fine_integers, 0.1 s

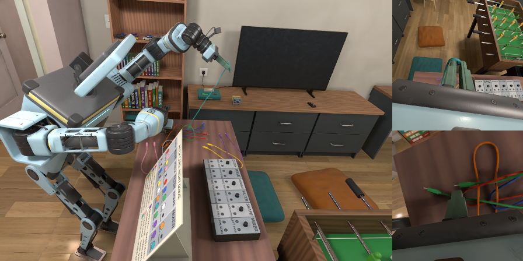R 380 261 21, -13 55 -82, 98 21 -2, 0. L 677 298 431, 79 17 -59, 21 -98 0, 7. Base. Camera 844 -774 781, -22 80 -55, 95 30 7
38012,26123,2072,-16517,-20320,-4972,0,67675,29801,43072,-27035,-2938,-13680,741,0,0,0

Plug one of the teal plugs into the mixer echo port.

37986,26133,1763,-16542,-20343,-4911,32,66556,28398,44657,-27570,-1610,-13699,0,0,-11,0
